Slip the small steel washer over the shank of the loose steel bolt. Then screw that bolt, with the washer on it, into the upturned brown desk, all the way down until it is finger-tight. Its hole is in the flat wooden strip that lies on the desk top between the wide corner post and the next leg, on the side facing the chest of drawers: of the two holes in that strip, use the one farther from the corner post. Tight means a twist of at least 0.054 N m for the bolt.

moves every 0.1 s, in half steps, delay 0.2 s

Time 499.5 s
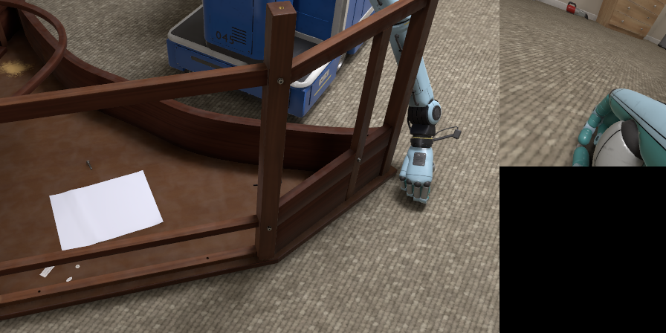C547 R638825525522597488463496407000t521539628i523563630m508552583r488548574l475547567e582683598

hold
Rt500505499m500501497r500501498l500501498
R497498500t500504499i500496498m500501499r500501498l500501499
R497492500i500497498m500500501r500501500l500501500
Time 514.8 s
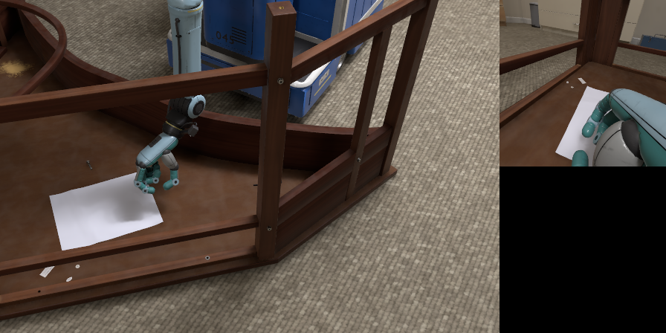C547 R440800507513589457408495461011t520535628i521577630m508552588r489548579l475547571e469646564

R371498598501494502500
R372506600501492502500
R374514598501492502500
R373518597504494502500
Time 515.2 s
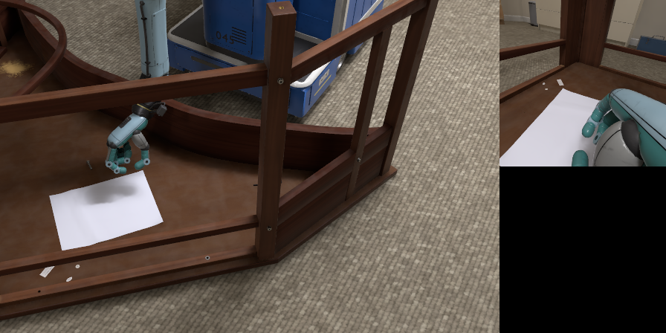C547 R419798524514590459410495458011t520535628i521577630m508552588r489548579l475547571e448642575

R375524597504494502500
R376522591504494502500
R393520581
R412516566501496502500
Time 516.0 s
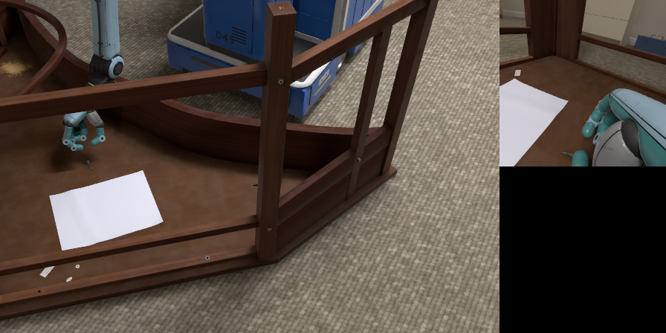C547 R383804551516591462413495451011t520535628i521577630m508552588r489548579l475547571e419649603

hold
hold
hold
R507524489
R513546482500498500500
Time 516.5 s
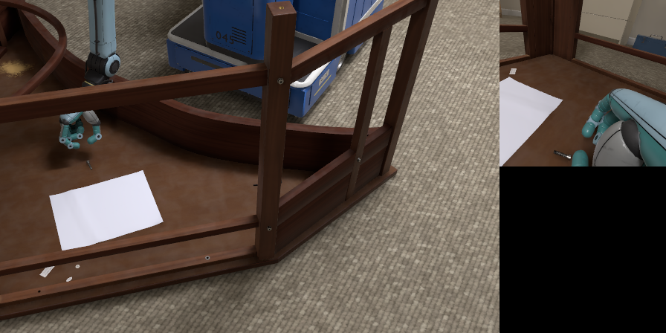C547 R380804553516591462413495451011t520535628i521577630m508552588r489548579l475547571e417650605

R517556479
R511542481
R507524489
hold
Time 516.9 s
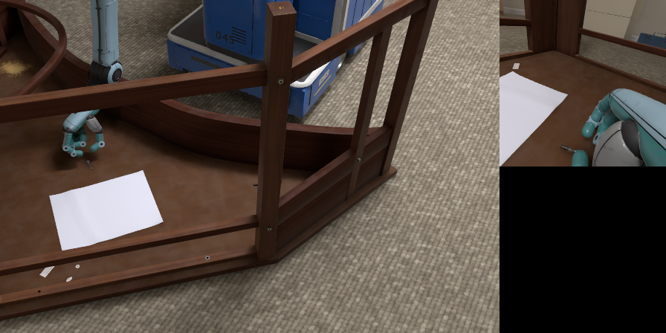C547 R382811550517591463413495450011t520535628i521577630m508552588r489548579l475547571e419656604

hold
hold
hold
R495510497
R491518495500502500500
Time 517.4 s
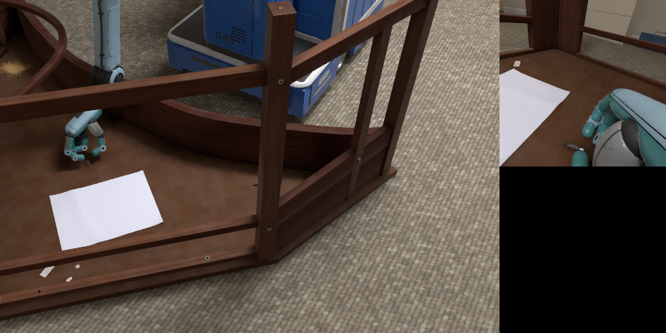C547 R383813549516591463413495450011t520535628i521577630m508552588r489548579l475547571e420659604

R489524496
R493522498
R496516498
R500512500
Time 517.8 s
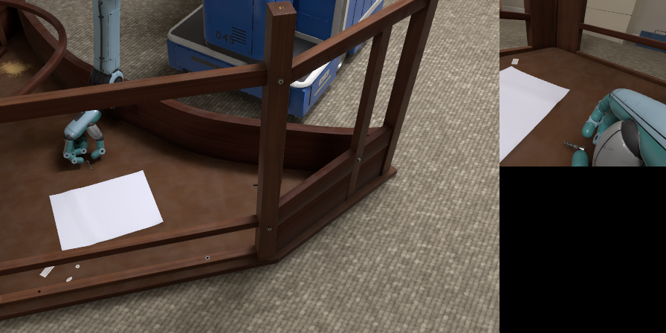C547 R382816549516591462413495451011t520535628i521577630m508552588r489548579l475547571e421662604

hold
hold
hold
hold
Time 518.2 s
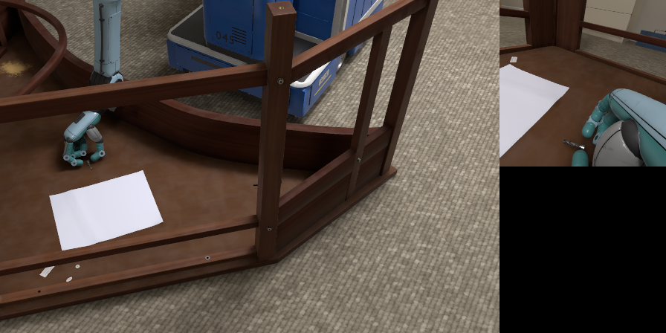C547 R381818549516591462413495451011t520535628i521577630m508552588r489548579l475547571e421664604

hold
hold
hold
R502498499
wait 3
Ri500498500
Rt501503500i501495500
Ri501494500
Rt500503500i501494500
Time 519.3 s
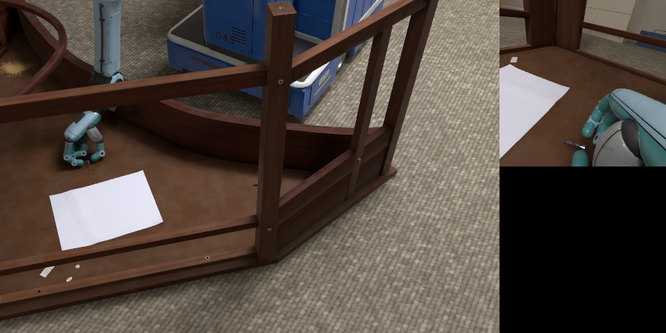C547 R382818548516591462413495451011t520535628i521576630m508552588r489548579l475547571e421664604

Rt500503500i501494500
Ri501494500
Rt500503500i500494500
Rt500504499i500494499
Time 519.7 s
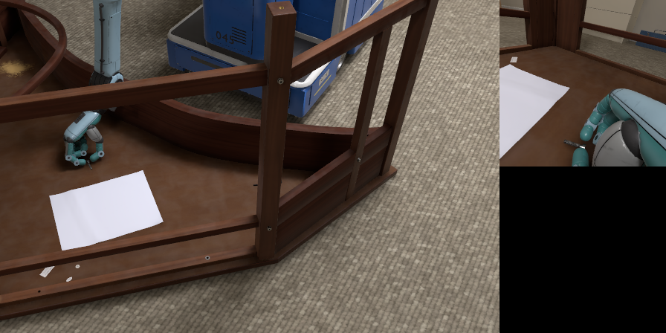C547 R382818548516591462413495451004t521539629i522569630m508552588r489548579l475547571e421664604

Rt500505499
Rt500501499i500499499
Ri500498499m500500499r499500499l500500499
Rr499500498
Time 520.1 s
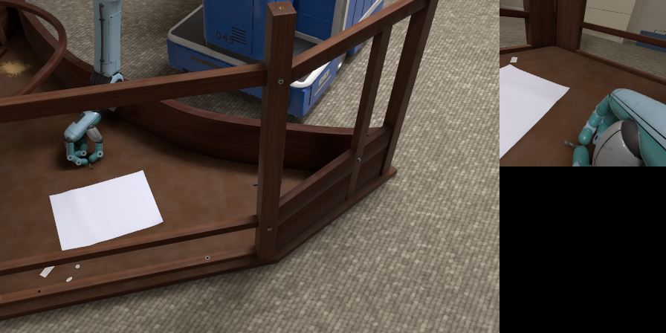C547 R382818548516591462413495451000t521541629i522564631m508552588r489548579l475547571e421664604

Rm500500498
Ri500499499
hold
hold
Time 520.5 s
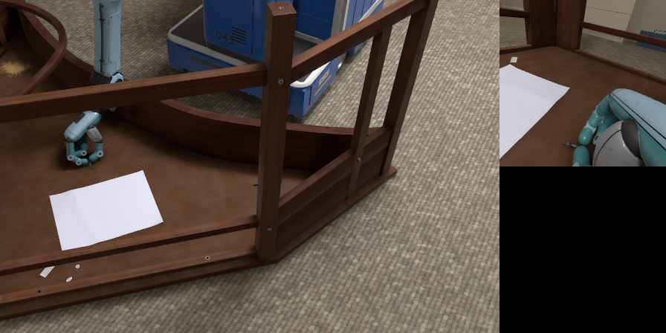C547 R382818548516591462413495451000t521541628i522564630m508552587r488547577l474547570e421664604

R500492500
R500486497
R502480496
R502478493i500499500r500501499l501500499
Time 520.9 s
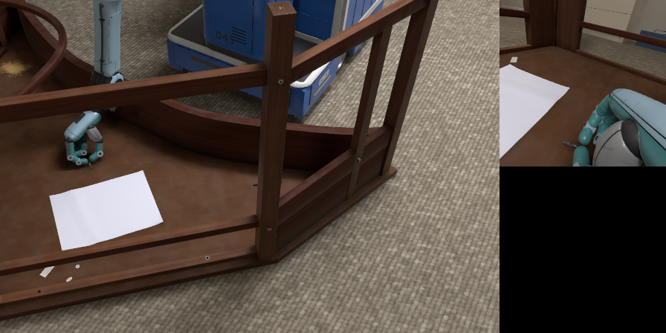C547 R382818548516591462413495451000t521541628i522564630m508552586r488547577l474547570e421664604

R504478492i500499500
R507480489i500499500
R508480484t500504500i500498500m500500502r500500502l500499502
R511480481t500506500
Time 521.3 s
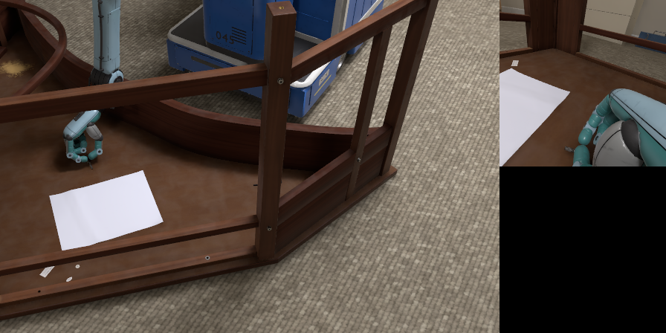C547 R382814548516591462413495451000t521542628i522563630m508552586r488548576l475547569e421660603

R511478478i500499500
R513478477t500504500
R511482481t500500499i500499499
R506486488i500498499r500500499l500500499
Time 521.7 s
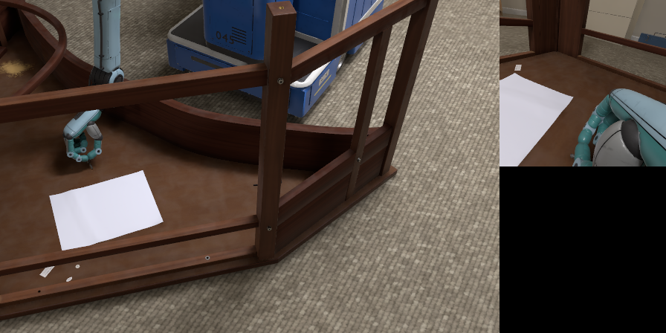C547 R384811545516591462413495451000t521547628i522562630m508551588r488548578l474546571e422657600

Rm500500499
Rt500501500l501501499
Rr500500499l501501499
R499502508500502500500t500500501i500500499
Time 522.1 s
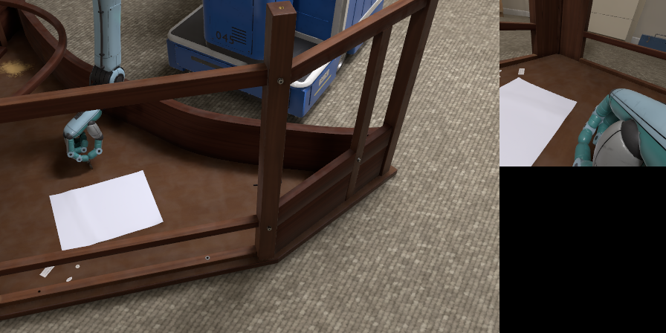C547 R385808542516591462413495451000t521546627i523562630m508551588r488548578l474546570e422654598

R497510525500506500500t500496500i499506500
R496518539500510500500t500491501i499512500m499501501r500500501l500499501
R497524541500510500500t500490500i498513500m499500502r500500502
R496522534500508500500i499509500
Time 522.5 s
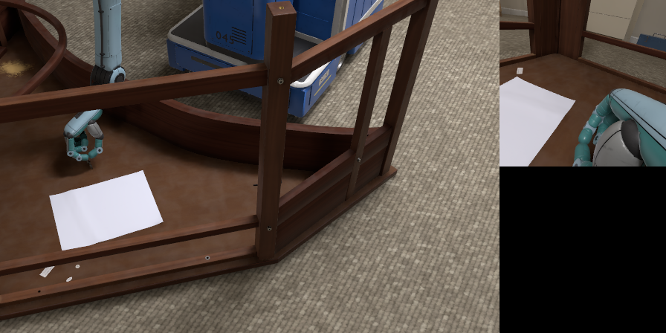C547 R385809544515591462412495453000t521544628i522565629m508551587r488548577l475547569e422654599

R497518525500506500500l500500501
R497512515
hold
hold
